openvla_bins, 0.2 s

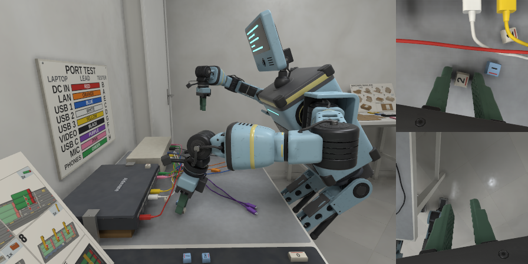R 29 -140 1315, 0 97 23, -33 -22 92, 23. L -49 221 665, -30 90 31, 26 -24 94, 28. Base. Camera 398, -3 -97 -25

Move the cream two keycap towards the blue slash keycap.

128 128 128 128 128 128 53 127 132 130 128 128 128 64 128 128 128
